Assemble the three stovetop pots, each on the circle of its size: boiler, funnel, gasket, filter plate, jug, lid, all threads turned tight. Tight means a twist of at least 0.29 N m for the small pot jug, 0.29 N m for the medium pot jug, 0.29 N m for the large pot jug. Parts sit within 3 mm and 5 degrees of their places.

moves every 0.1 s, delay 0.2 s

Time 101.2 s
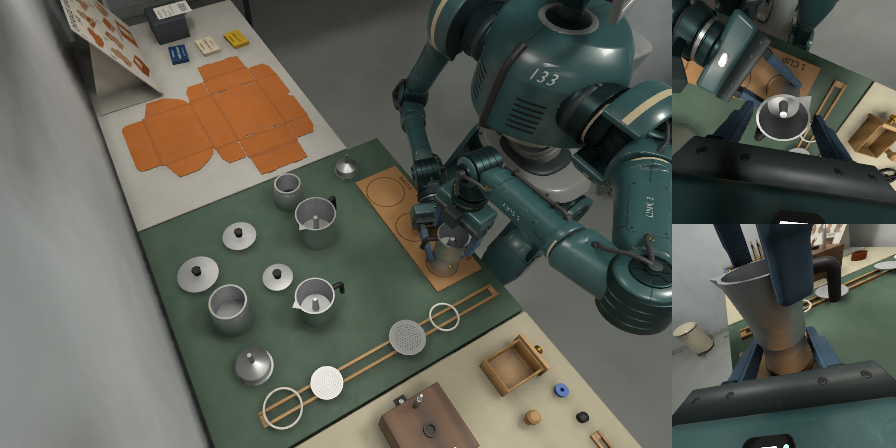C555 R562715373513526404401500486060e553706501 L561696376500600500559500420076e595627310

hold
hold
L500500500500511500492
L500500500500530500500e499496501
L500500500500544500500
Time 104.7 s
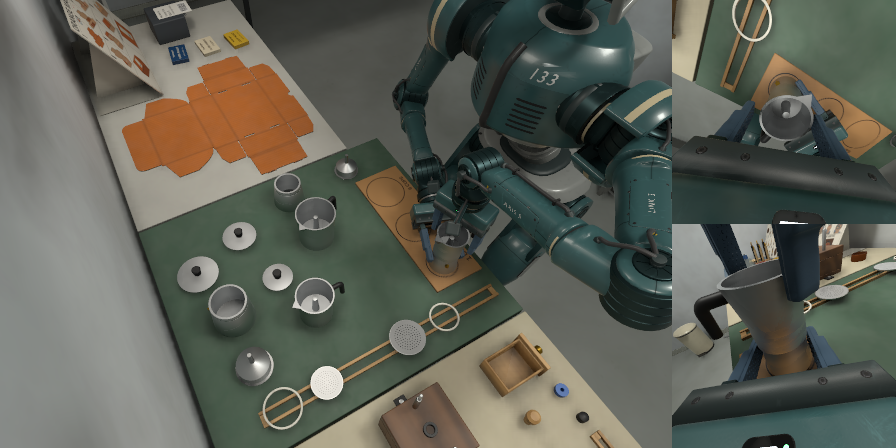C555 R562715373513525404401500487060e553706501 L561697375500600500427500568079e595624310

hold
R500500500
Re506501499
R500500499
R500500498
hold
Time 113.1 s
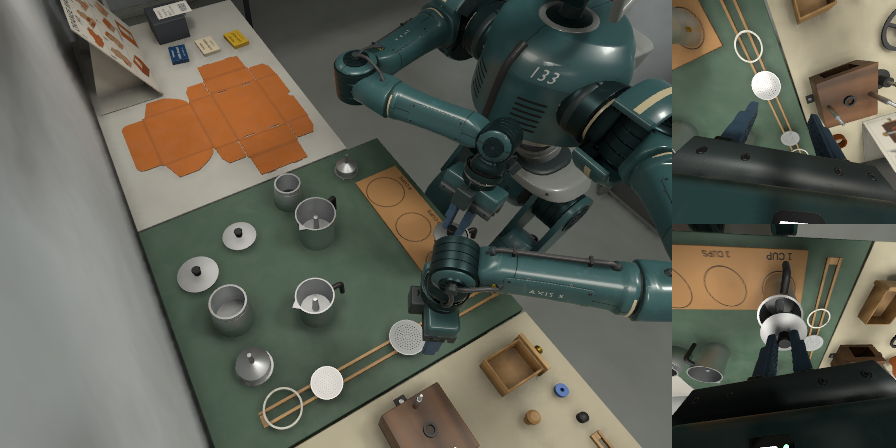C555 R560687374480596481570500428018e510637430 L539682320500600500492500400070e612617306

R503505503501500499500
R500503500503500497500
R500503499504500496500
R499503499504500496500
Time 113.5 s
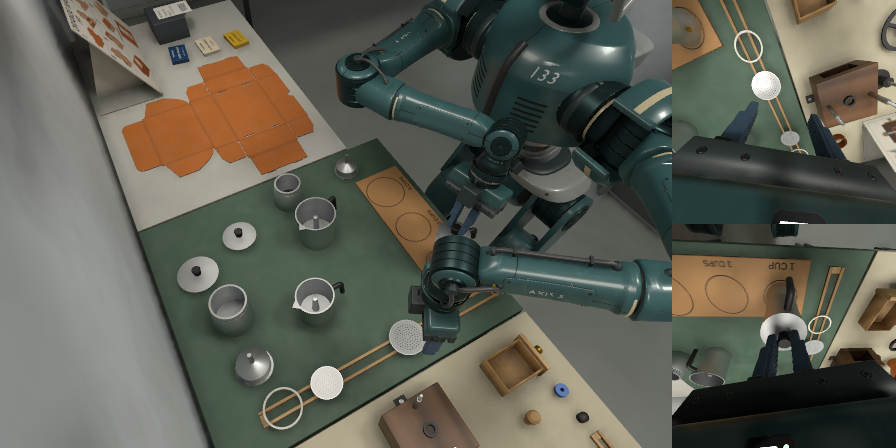C555 R562690376481597482570501428018e511639430 L539682320500600500492500400070e612617306

R499504500503500497500
R499504500502500498500
hold
hold
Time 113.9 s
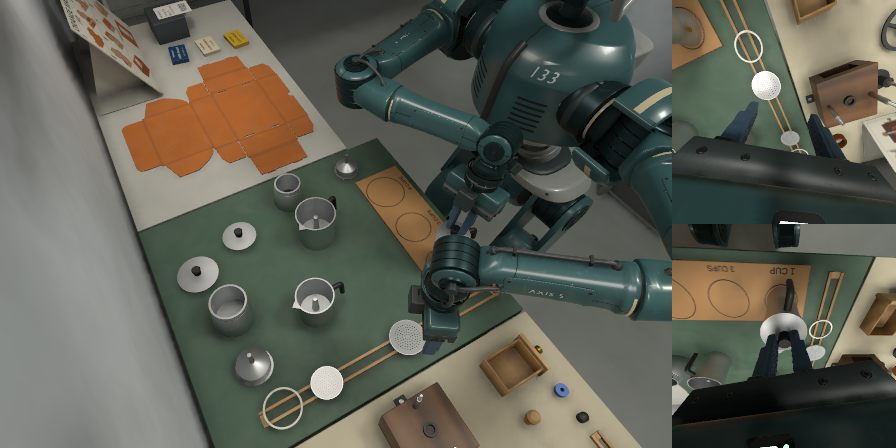C555 R562690376485598486570500428018e511640430 L539682320500600500492500400070e612617306

R500499500
R499494500
R498485498
R497480497
R494485493
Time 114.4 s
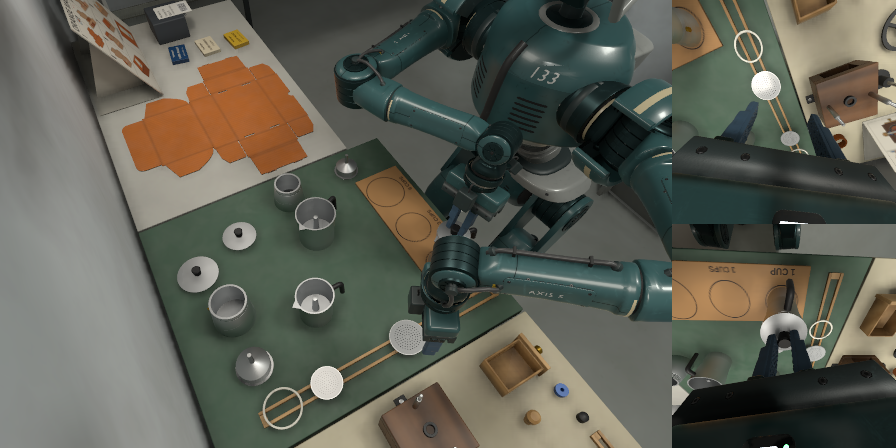C555 R562688376486598487570500428018e510638430 L539682320501600500492500400070e612617306

R490494491
R493499493
hold
hold
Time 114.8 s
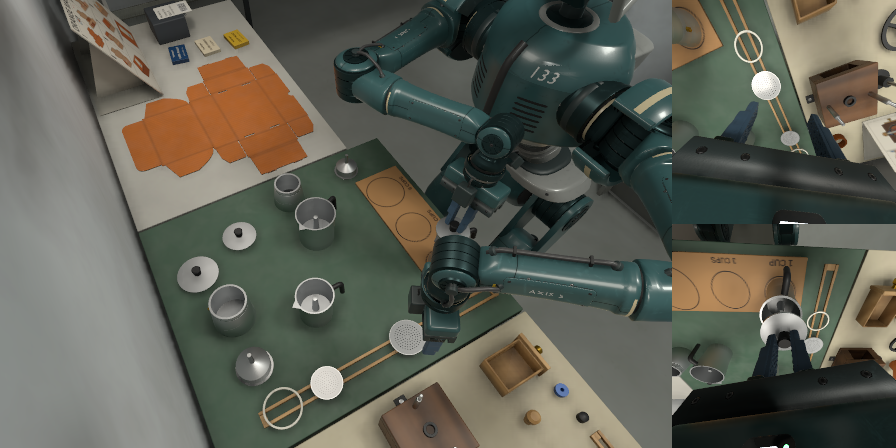C555 R559683373486598487569501428018e510636430 L539682320500600500492500400070e612617306

hold
R504507504497500503500
R507513508495500505500
R508513509495500505500
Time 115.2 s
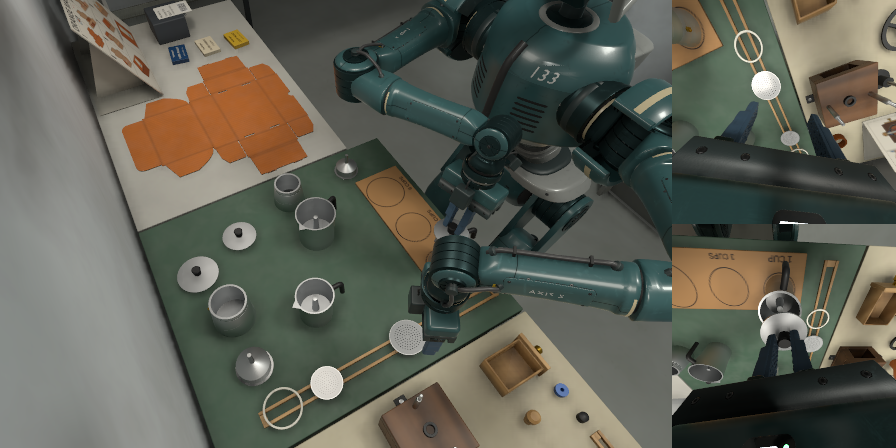C555 R559684373485598486569500428018e510636430 L539682320500600500492500400070e612617306

R506510507497500503500
R504508504
R502505502501500499500
R501503501503500497500
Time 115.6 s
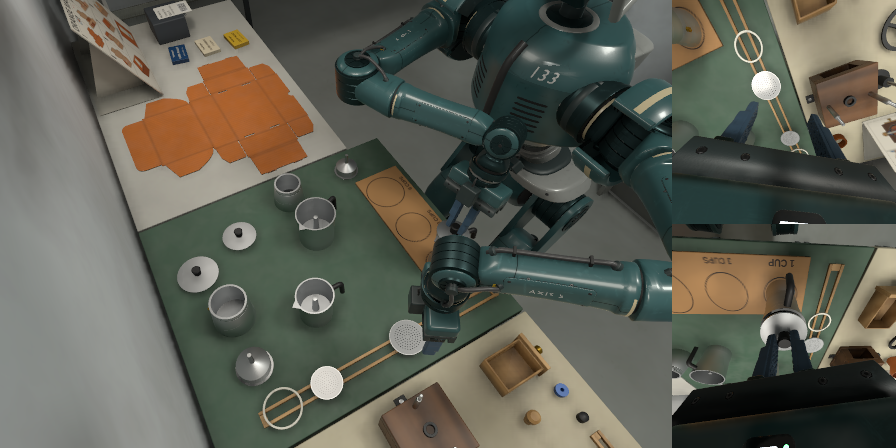C555 R562689376479596480570500428018e511637430 L539682320500600500492500400070e612617306

R500503500504500496500
R499504499504500496500
R499504499503500497500
R500504500502500498500
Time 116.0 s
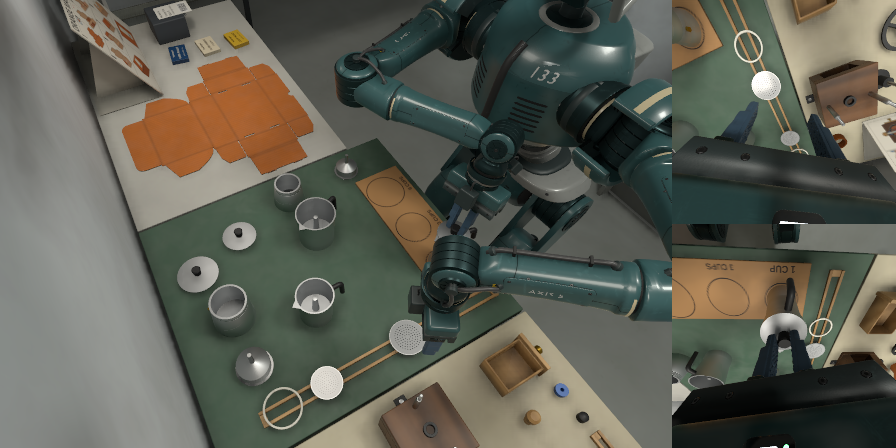C555 R562690376484598485570500428018e510639430 L539682320500600500492500400070e612617306

hold
hold
R500504500500500500511
hold
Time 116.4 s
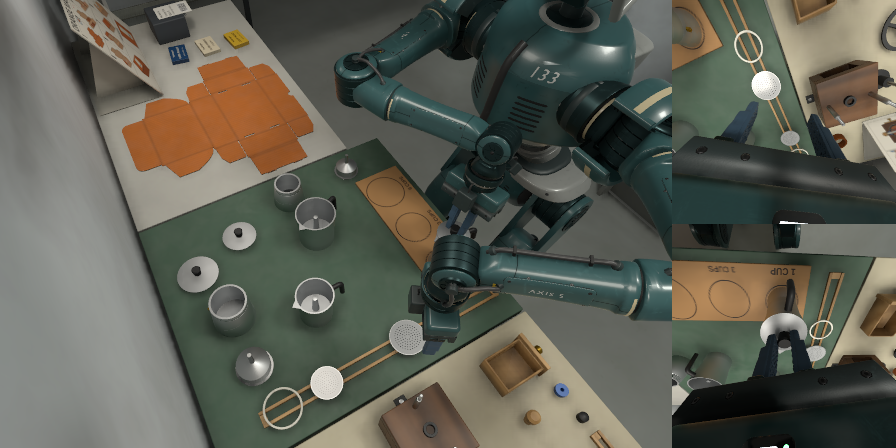C555 R562690376485598486570500428018e510639430 L539682320500600500492500400070e612617306

hold
hold
R500494500
R500483500e500495499
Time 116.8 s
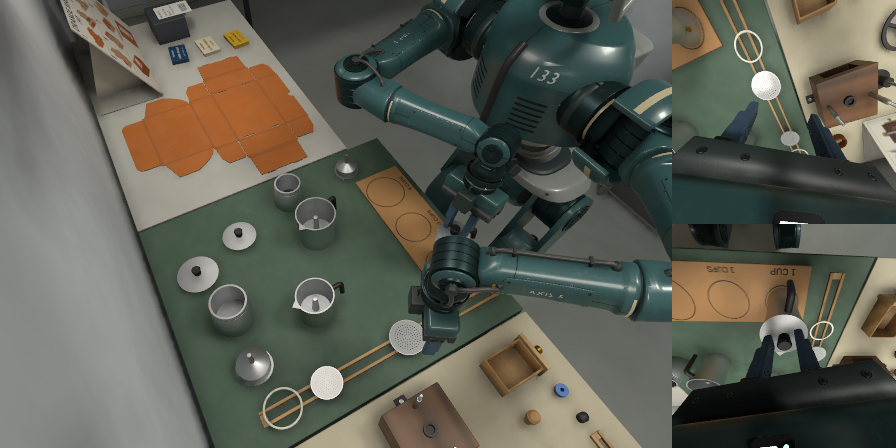C555 R562691376485598486570500428029e510639430 L539682320500600500492500400070e612617306

R497477501
R493478503500501500500
R480485510501506499540e486485516
R461494521502513498540e476491532
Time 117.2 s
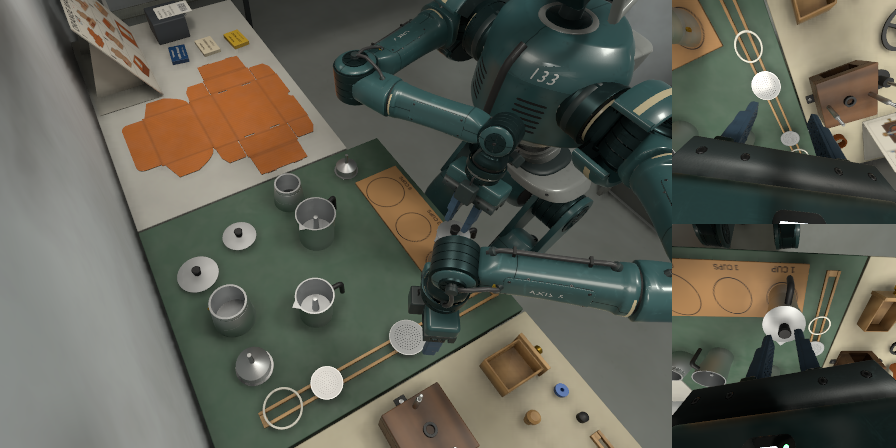C555 R561684377485598486569500428029e510637431 L539682320500600500492500400070e612618306

R447501528502517497540e471502546 Le499502500
R442506530502519497539
R443509529502519497500
R443510529502519497500
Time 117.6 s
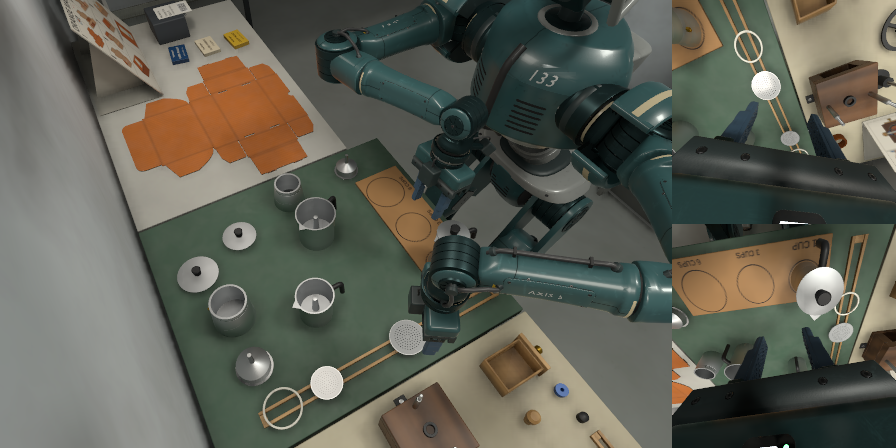C555 R540682387487599492551500414059e498635449 L539682320501600500492500400070e612618306

R444509529502518497500
R443510529501518497500
R444510529501519497500
R443509529501519497500
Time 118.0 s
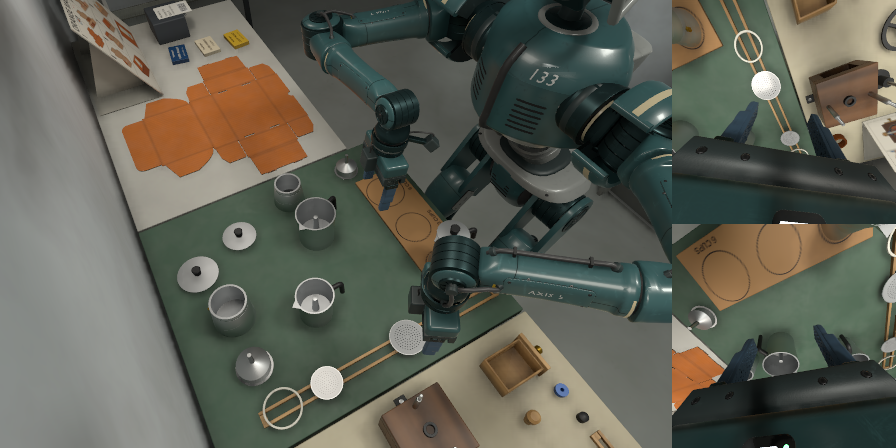C555 R515687400491600497525500403080e492638471 L539682320500600500492500400070e612618306

R444509528500519497500
R444509528500519497500
R445511528500518497500
R446514527500518497500
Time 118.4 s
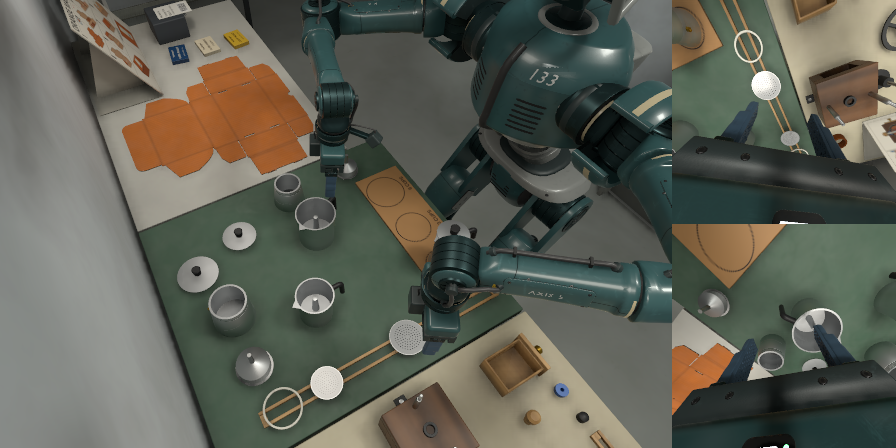C555 R490691413496600500496500400080e492640488 L539682320500600500492500400070e612618306

R456518522500515497500
R473522513499510498500
R487520506500506500500
hold
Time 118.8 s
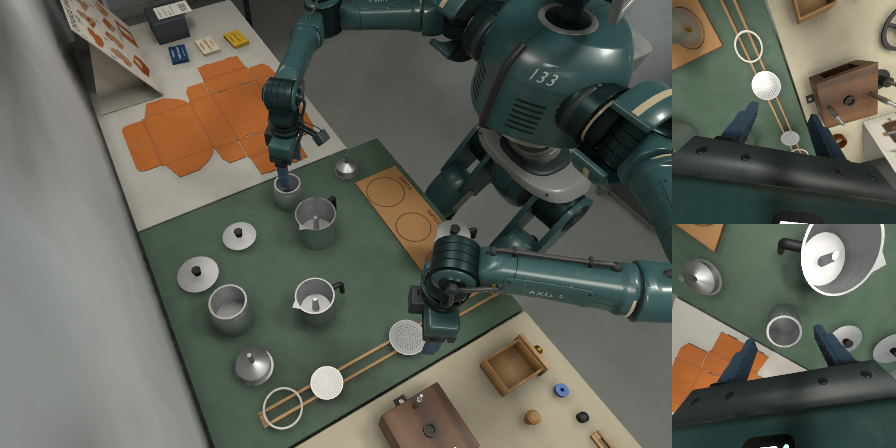C555 R472699422501600500474500403080e493643495 L539682320500600500492500400070e612618306

R500502500
hold
hold
R501511499
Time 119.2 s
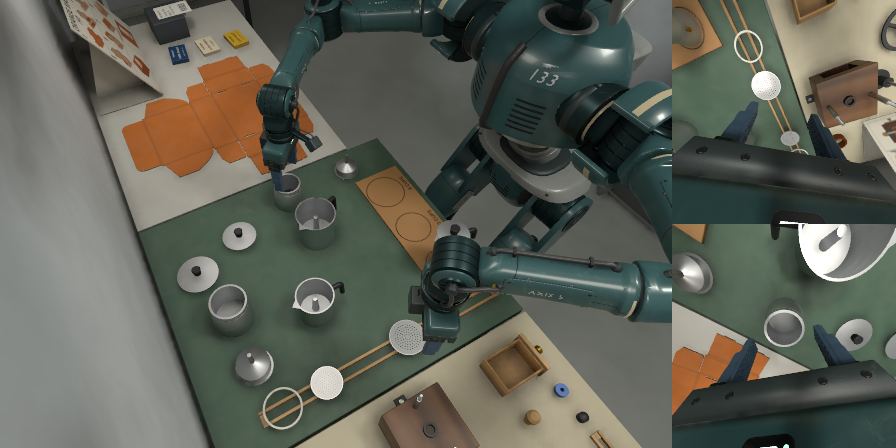C555 R471701423500600500472500404080e494644495 L539682320500600500492500400070e612618306

R501521499
R501522499
R500515499
R500508500
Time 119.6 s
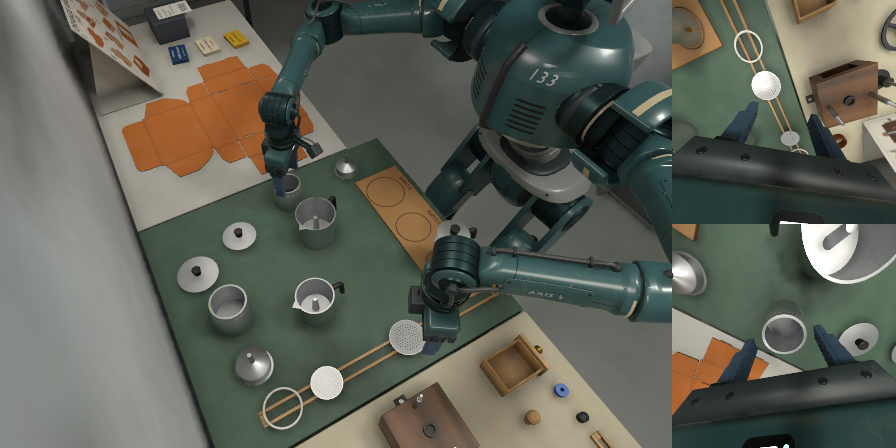C555 R471708422500600500472500404080e494647494 L539682320501600500492500400070e612618306

hold
hold
R500500500500500500475
hold
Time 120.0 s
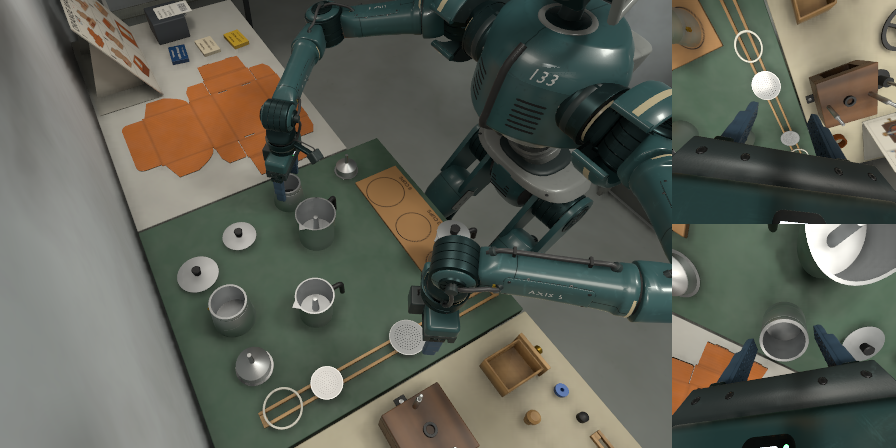C555 R471710422500600500472500404080e494648494 L539682320500600500492500400070e612618306

hold
hold
hold
hold
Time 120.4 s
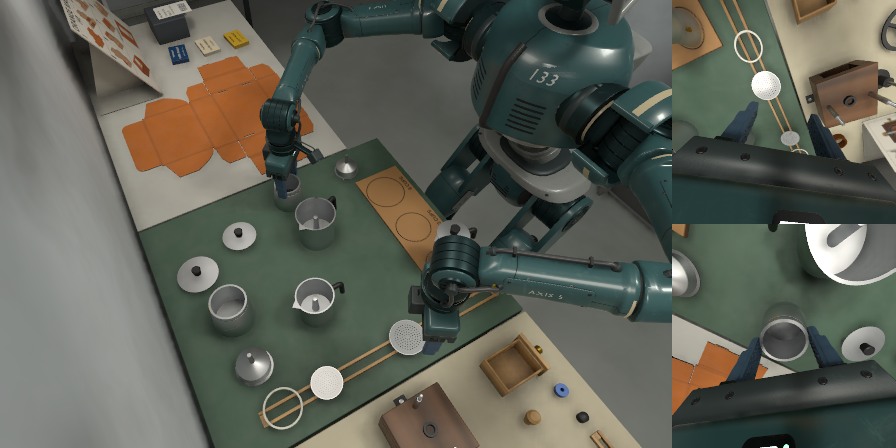C555 R471710422500600500472500404063e494648494 L539682320500600500492500400070e612618306

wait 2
R501481499
R503461499
R510448497
R519446494500498500500
R531453490500492500500
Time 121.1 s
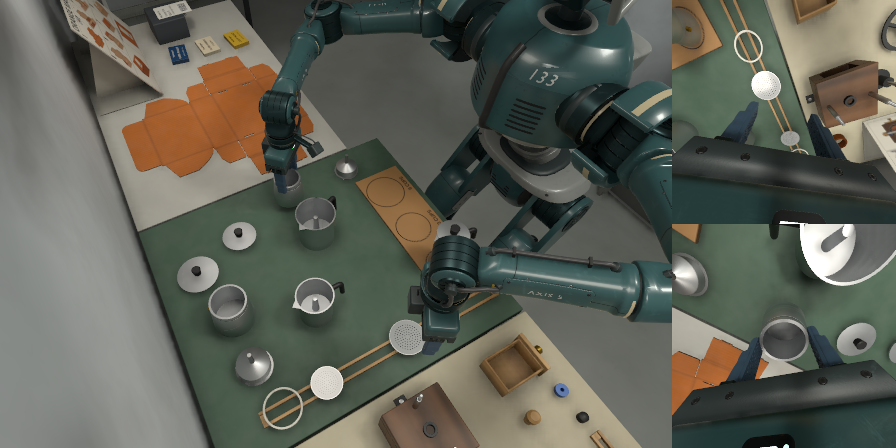C555 R472699422500600500472500404063e493642495 L539682320501600500492500400070e612618306

R542464486500486500500
R550477483500483500500
R555488482500482499500
R557498481500482499500e498498476
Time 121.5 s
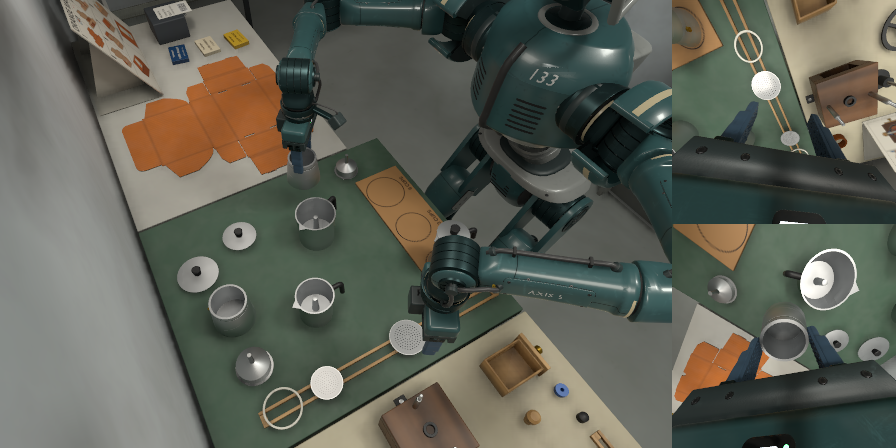C555 R487681417499600500486500401063e492636491 L539682320501600500492500400070e612618306

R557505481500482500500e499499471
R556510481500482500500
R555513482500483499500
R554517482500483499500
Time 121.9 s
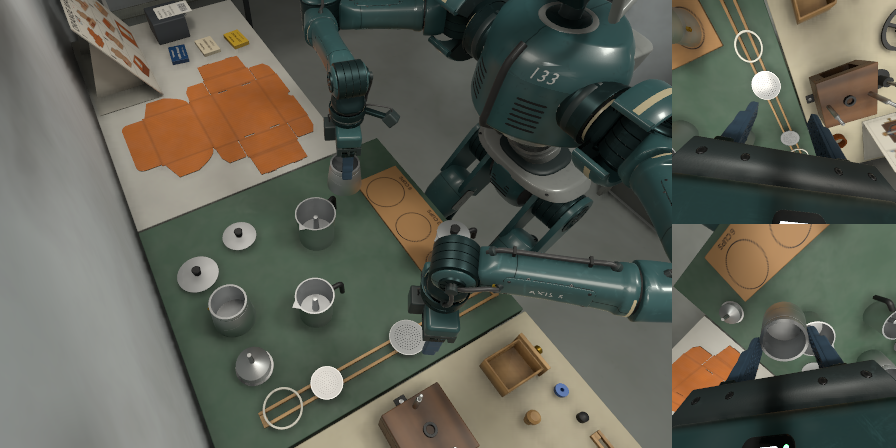C555 R512681409499600500513500401063e492636479 L539682320500600500492500400070e612617306

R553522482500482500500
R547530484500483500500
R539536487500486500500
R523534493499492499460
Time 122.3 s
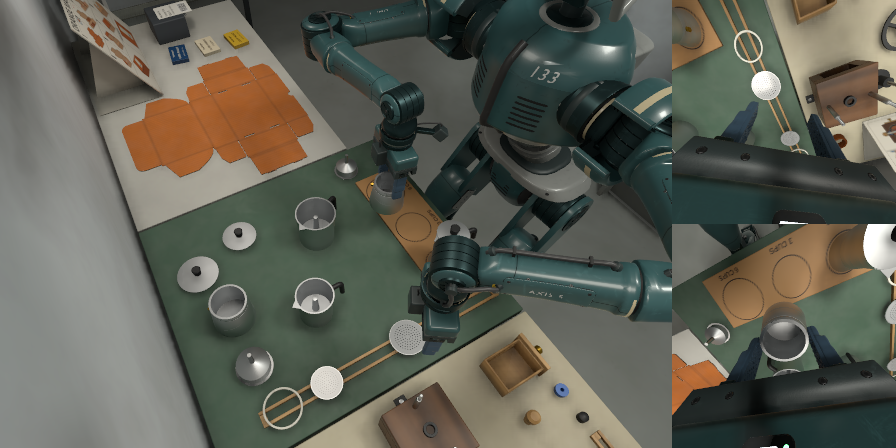C555 R535689401499600500539500408055e495642462 L539682320501600500492500400070e612618306

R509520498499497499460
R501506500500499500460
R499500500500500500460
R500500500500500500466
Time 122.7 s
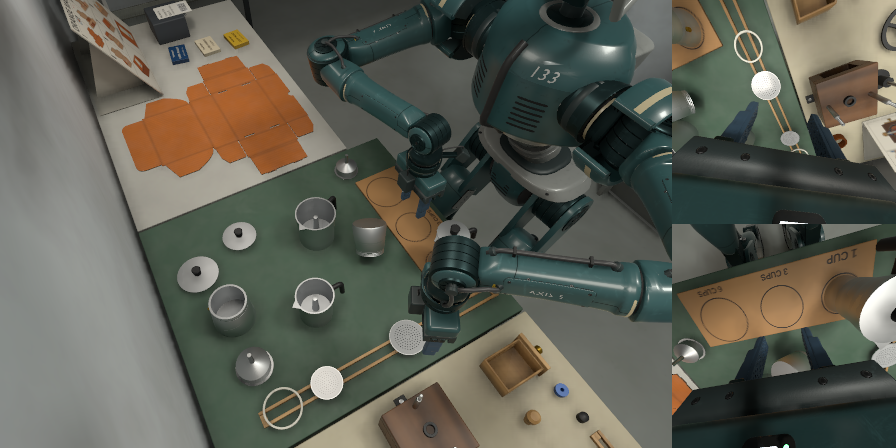C555 R543701399500600500549500413039e497647458 L539682320501600500492500400070e612618306

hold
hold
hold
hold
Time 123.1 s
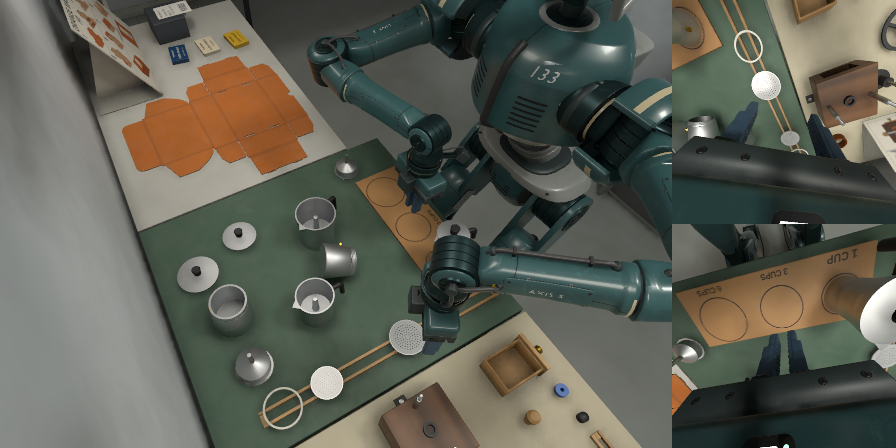C555 R543701399499600500549500413003e497648458 L539682320500600500492500400070e612618306

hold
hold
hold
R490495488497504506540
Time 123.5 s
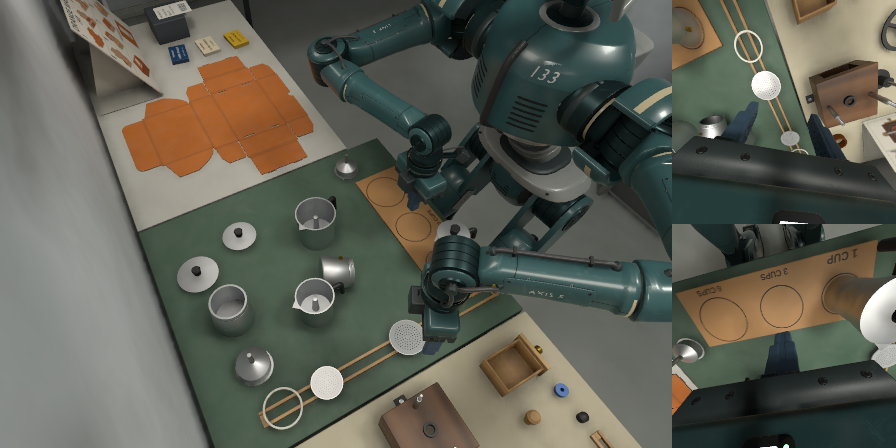C555 R543700399499600500549500413000e497647458 L539682320500600500492500400070e612618306

R479491476493508514540
R471494466491511519540
R466500460491513522540
R463504457492514523540
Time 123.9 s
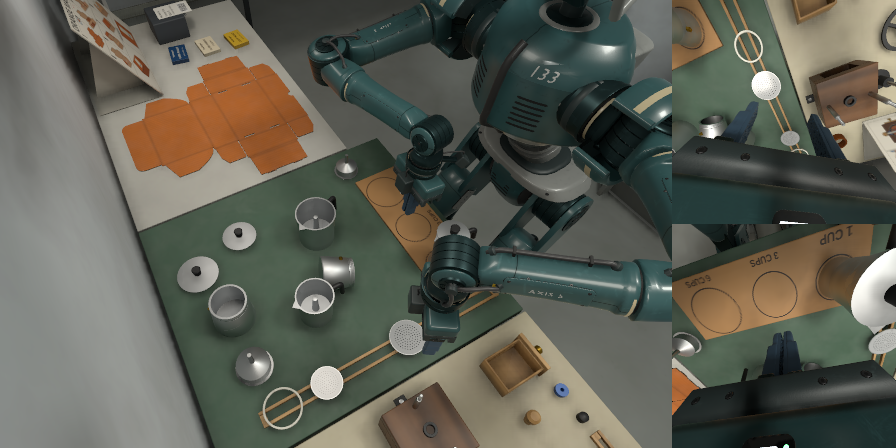C555 R539699394489599495544500410006e497645455 L539682320500600500492500400070e612618306

R463507459492513524540
R466512464494512523540
R473516471495511520536
R483519480497507514500
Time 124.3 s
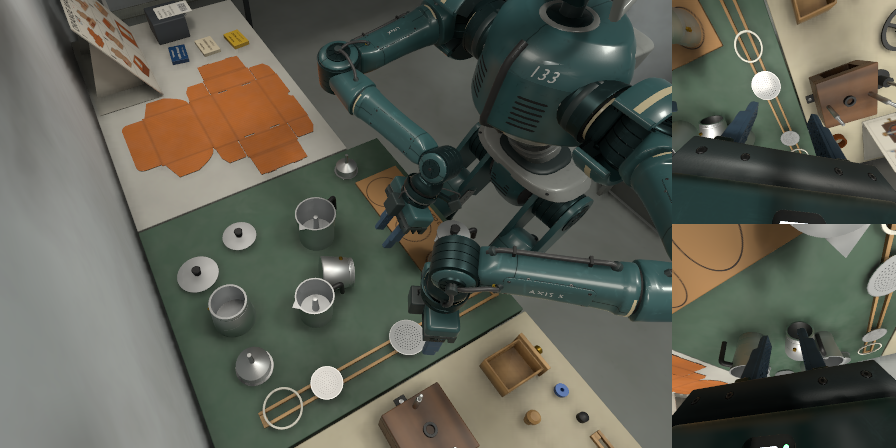C555 R523700376455589489525501403042e503641442 L539682320501600500492500400070e612618306

R491520490498503507500
R496515497499501503500
hold
hold
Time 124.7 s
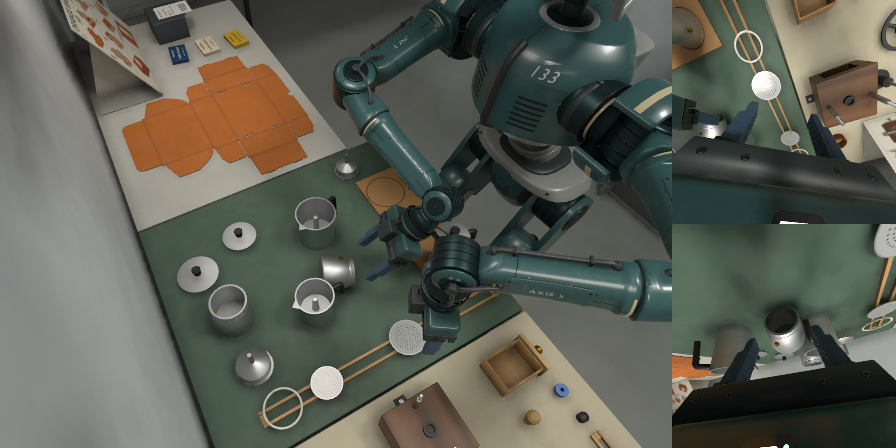C555 R515706366440580490514498401078e509644433 L539682320500600500492500400070e612617306

hold
R499502501501500505500
R499497500501500500500
R495499500501500495500
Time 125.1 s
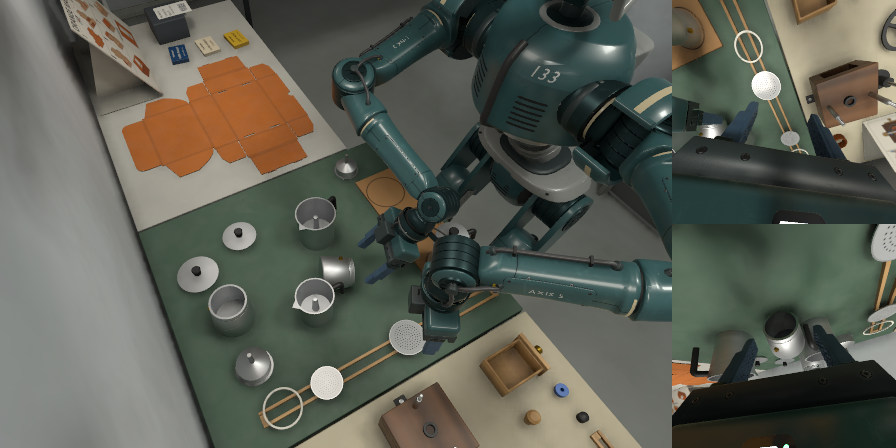C555 R516707366442581491513498401078e509644434 L539682320500600500492500400070e612618306

R491505501502500490500
R490509502503500487500
R491509502503500488500
R495505501501499493500
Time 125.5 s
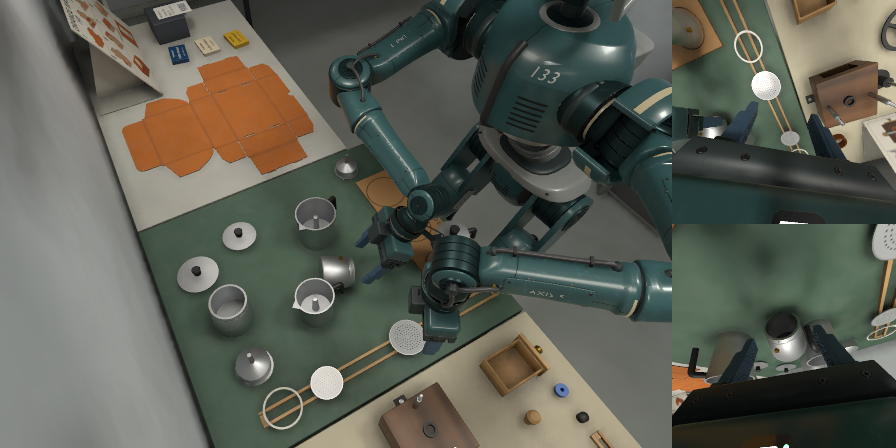C555 R514708366451587492513499401078e507645436 L539682320500600500492500400070e612618306

R498501500500499497500
hold
R500500500
R499502500500501500497
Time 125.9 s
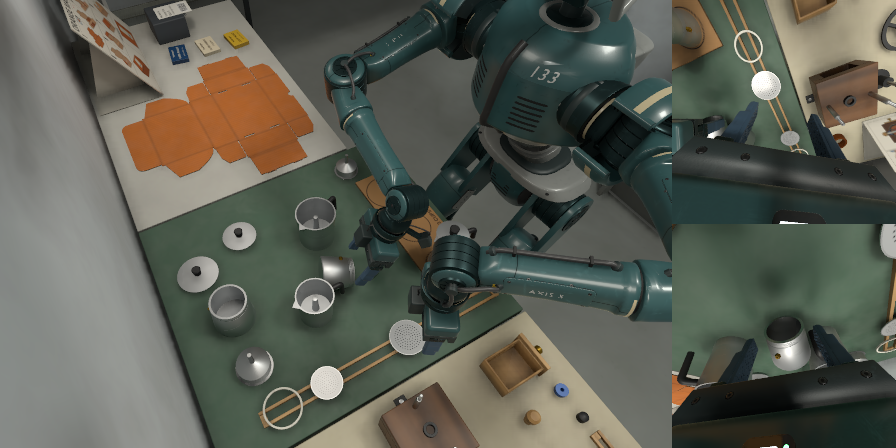C555 R511710367462592494514500401078e505646439 L539682320500600500492500400070e612618306

R495511500
R492519499e502511501
R492520499500499500500e503514500
R493516499
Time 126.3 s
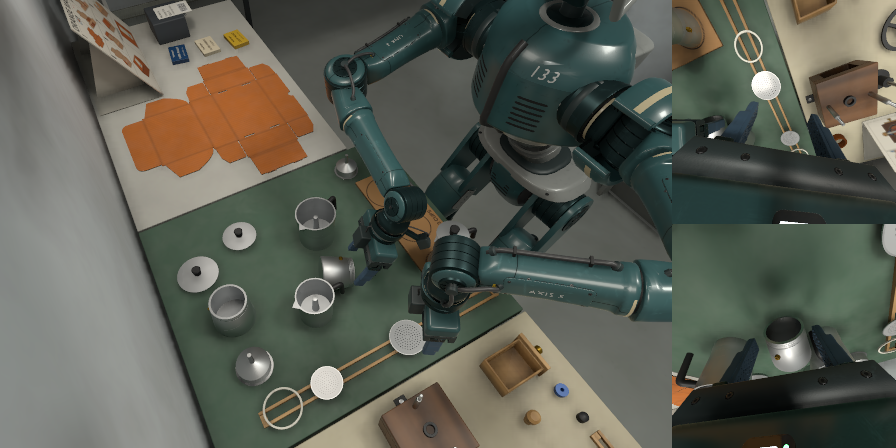C555 R510713367462592495513500401075e506648439 L539682320500600500492500400070e612618306

R496509500
hold
R500500500
R500500500500500500460
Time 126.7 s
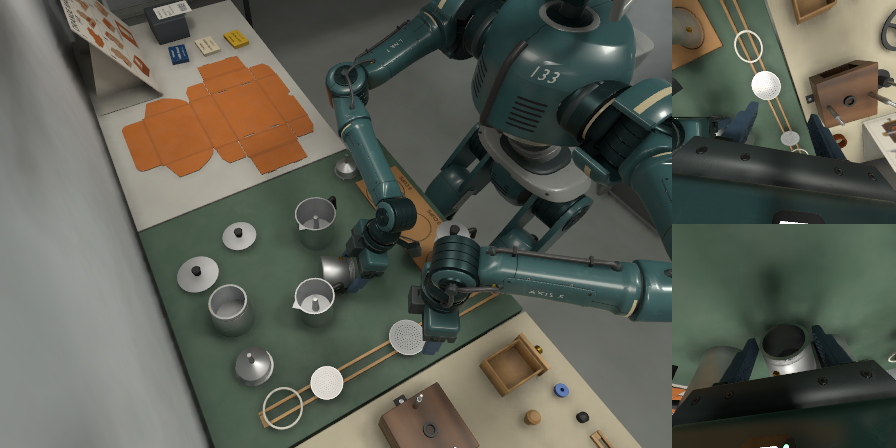C555 R507719366462592495514500401075e506651440 L539682320500600500492500400070e612618306

R500500500500500500460
R500500500500500500460
R500500500500500500460
R500500500500500500490
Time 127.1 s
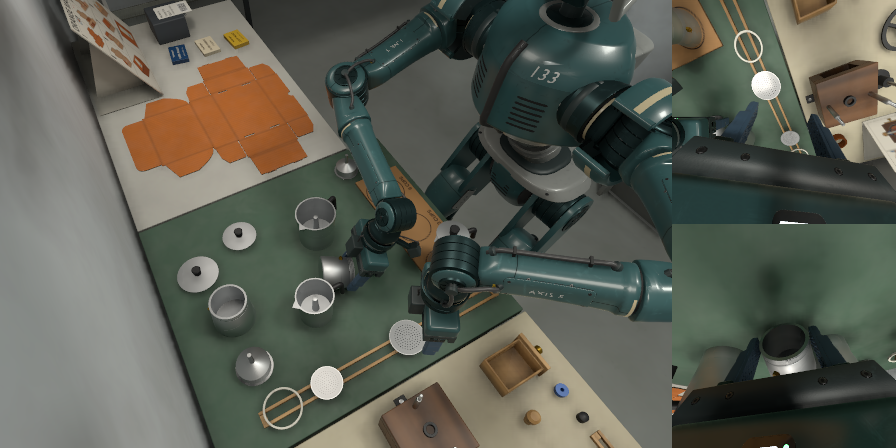C555 R507719366462592494514500401066e506651440 L539682320500600500492500400070e612618306

R500500500500500500490
R500500500500500500490
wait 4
R503490502
R505479503
R503473502
R501474501
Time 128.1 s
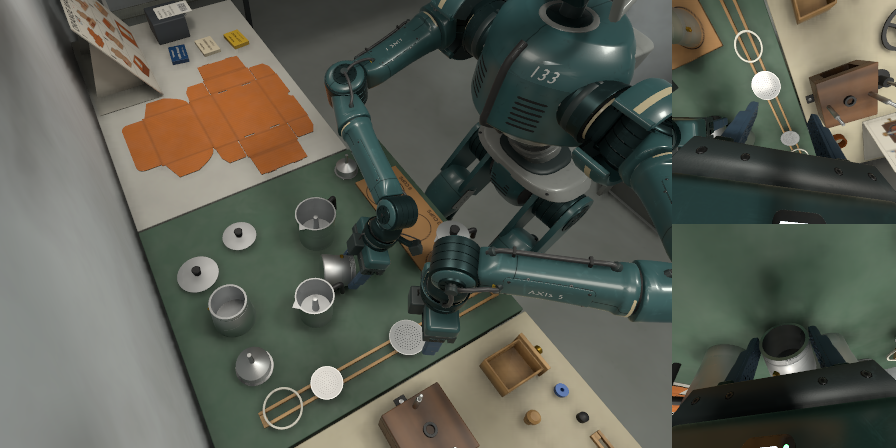C555 R508714367462592494514500401066e505649440 L539682320501600500492500400070e612618306

R500475500
R500479500
R500488500
R500496500
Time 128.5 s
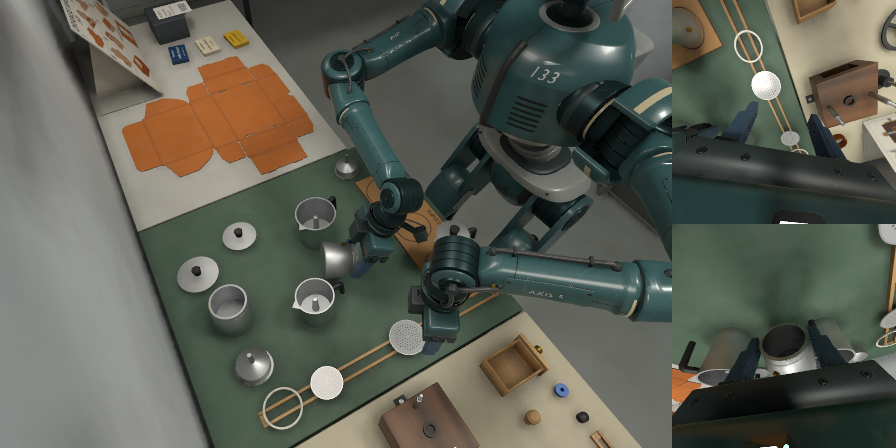C555 R509704367462592494514500401066e504643441 L539682320500600500492500400070e612618306

hold
R500500500500500501500
hold
R501498500499501500500
R503490500491505494500
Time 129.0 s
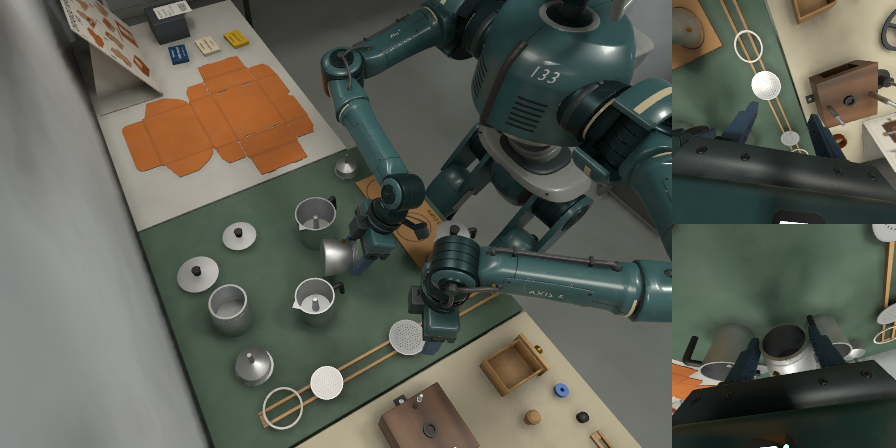C555 R509703367461592495514500401066e504643441 L539682320500600500492500400070e612618306

R505482501482510488500
R509481508476514483500
R513485515475515479500
R516492520476515476500
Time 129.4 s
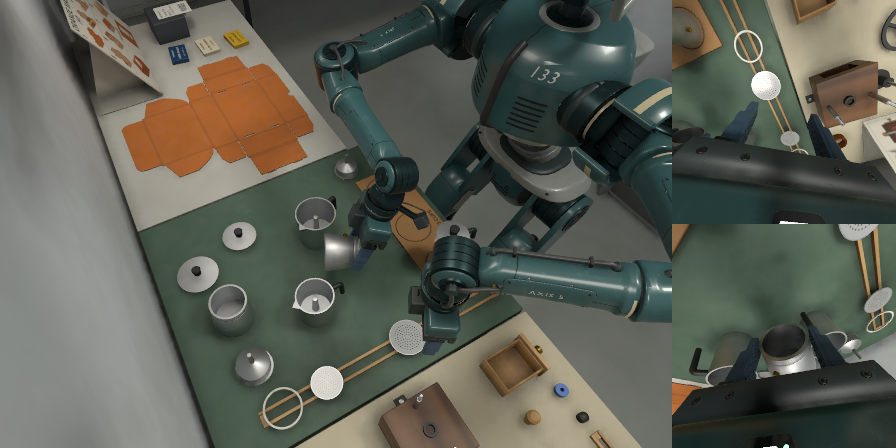C555 R511697369474594477499476403066e498645452 L539682320500600500492500400070e612618306

R518498521477515475500
R518501522479515472500
R518501523481514470500
R518501523483512469500
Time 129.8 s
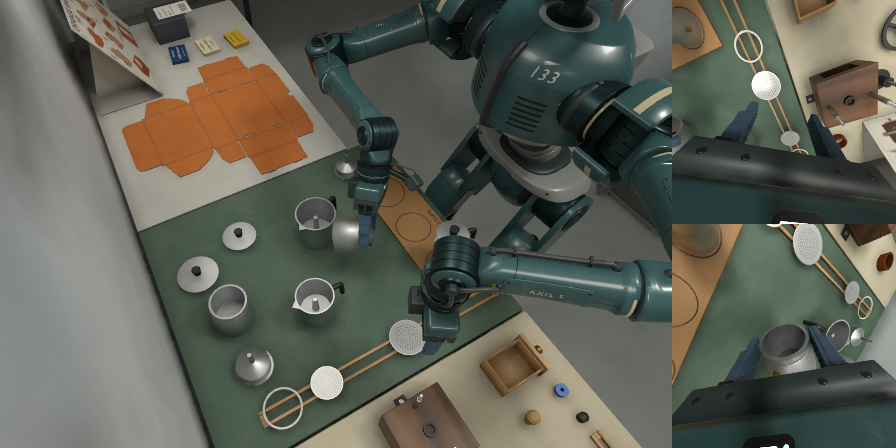C555 R519695378502586448463452420066e496656478 L539682320500600500492500400070e612618306

R518500523484511468500
R518499523486509467500
R518500524488507466500
R518501524490505465500
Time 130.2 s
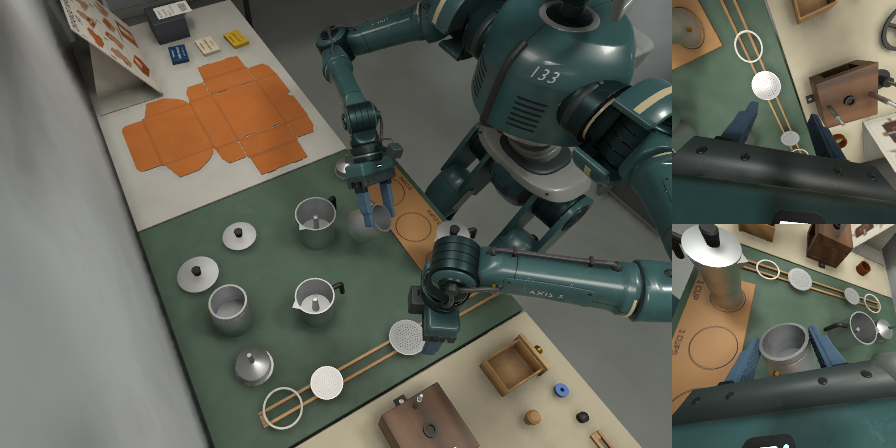C555 R525695386525566429433459438066e501664497 L539682320500600500492500400070e612618306

R516502523491503465500
R512506518493501472500
R508509512496500481500
R504506506498500490500
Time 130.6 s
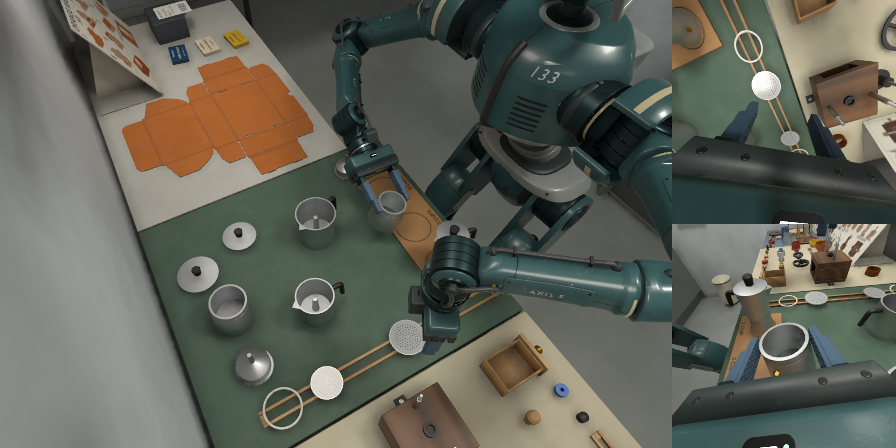C555 R532696397546537419415491448066e511670515 L539682320500600500492500400070e612618306

R502502502
hold
hold
R513505500
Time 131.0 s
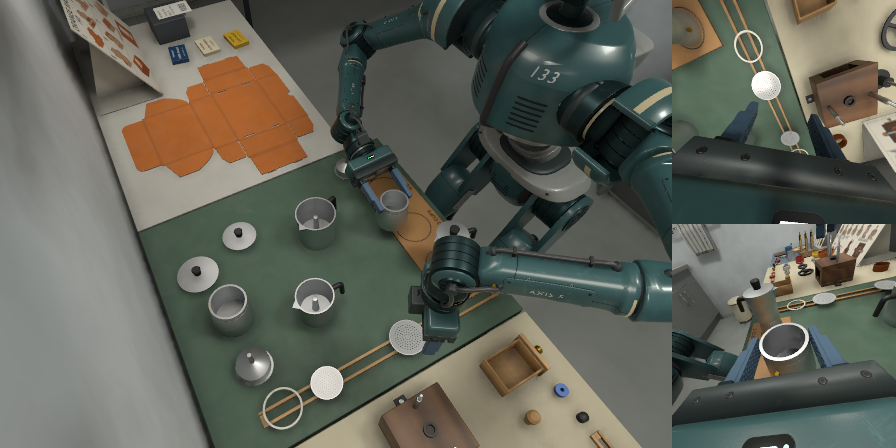C555 R534699399550528418415501448066e516674518 L539682320500600500492500400070e612618306

R526510500
R531512499501500500500
R528512499
R520512500
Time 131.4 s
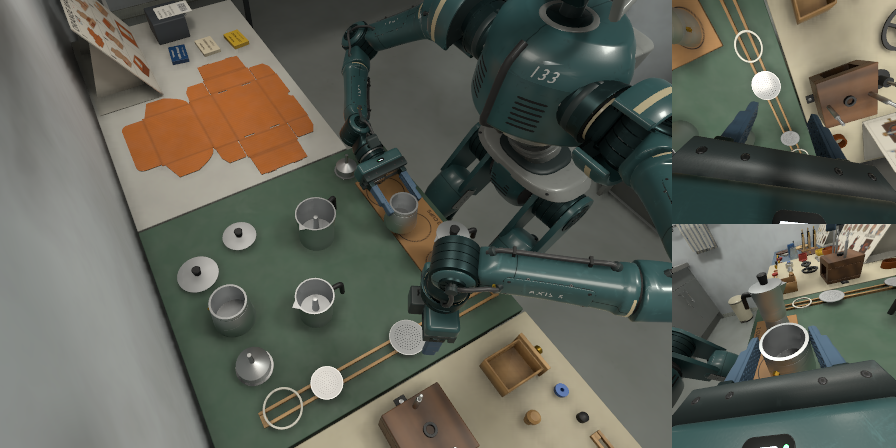C555 R543702399550529419415501448066e517676518 L539682320500600500492500400070e612618306

R511510501
R504508500
R501506500
hold
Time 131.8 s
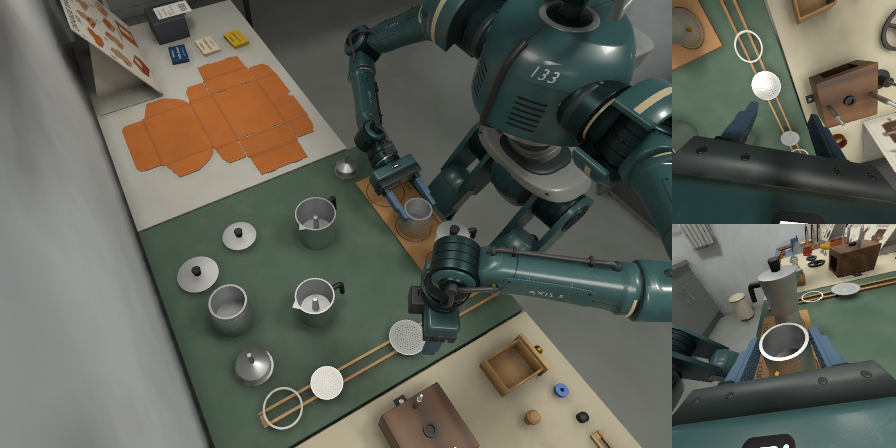C555 R549707399550529419415501448066e519678518 L539682320500600500492500400070e612618306

hold
hold
R500501500501500500512
hold
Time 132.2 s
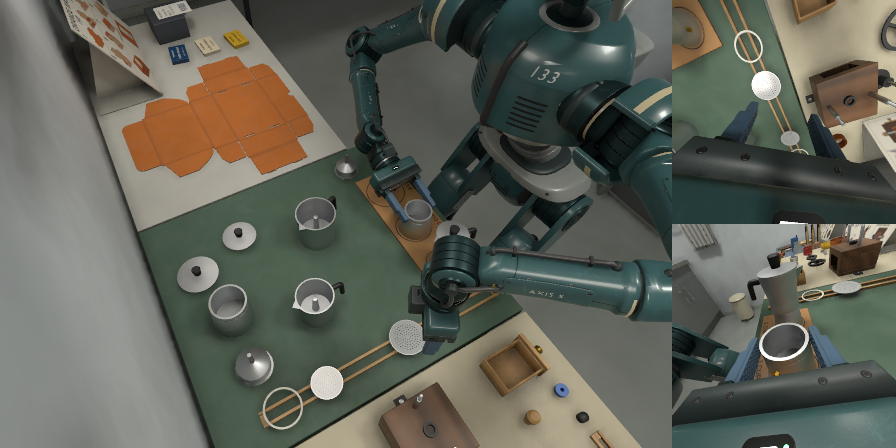C555 R549707399550529419415501448066e520678518 L539682320500600500492500400070e612618306

R499500500500500500500
hold
R496492506 L499496506504498502506
R489478517 L496489515512495506500
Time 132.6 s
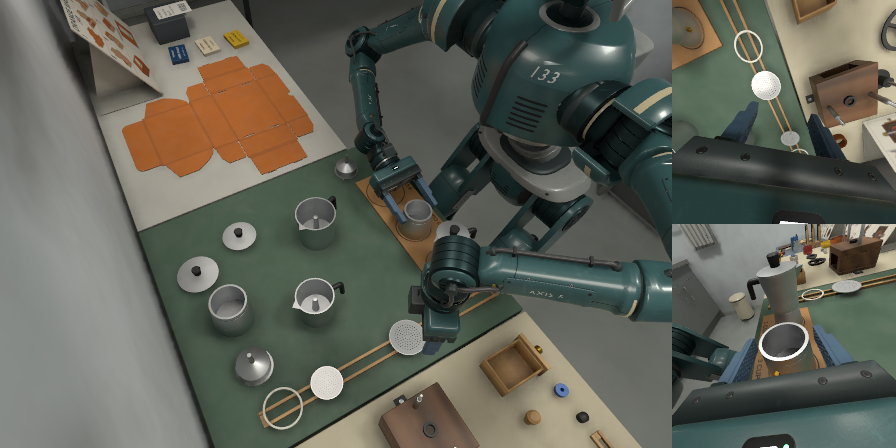C555 R549708399550529419415501448078e519678518 L539682320500600500492500400070e612618306

R484474524501498506500 L493486526520492510500
R484483523503495515500 L491487535525490512500
R483493522504492524460 L491490539527489511500
R480498523505488530460 L491492541528490510500e517514497
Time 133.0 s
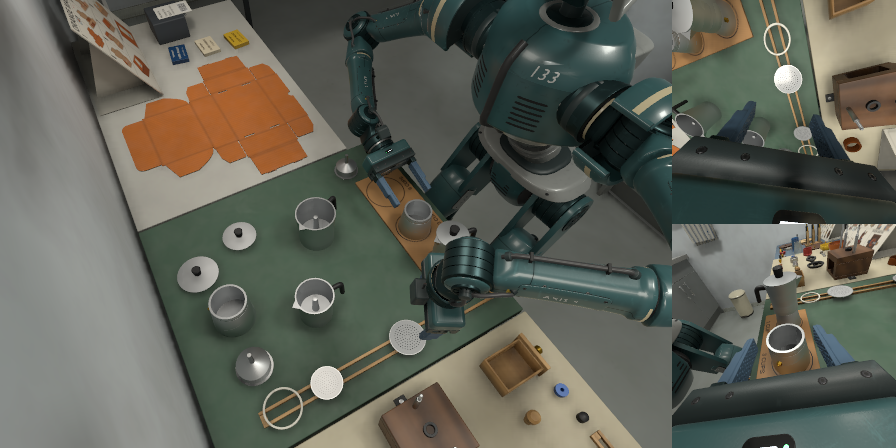C555 R543699408549536421417493445078e517668526 L537677331486596525501525403076e618621305

R477499525507485533460 L490492542529490510500e514514498
R477500526508483532460 L490492541530491509500e513517498
R477501526509481531466 L491493540530492508500e509519499
R476501527510479530500 L492493540530493507500e508520500
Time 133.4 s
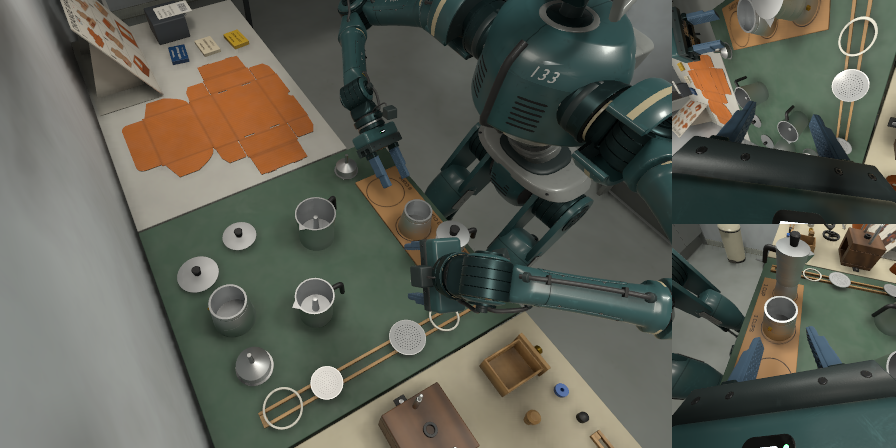C555 R533698418541565436441465428051e514657529 L532673349468574559507564423076e624627304

R475501527511477528500 L492493540531494507500e504523500
R476501527512476526500 L492493539531495506500e501530501
R476502527513474524500 L492496537531495505500e498542504
R476502527515473522500 L493497536531496505500e498551508
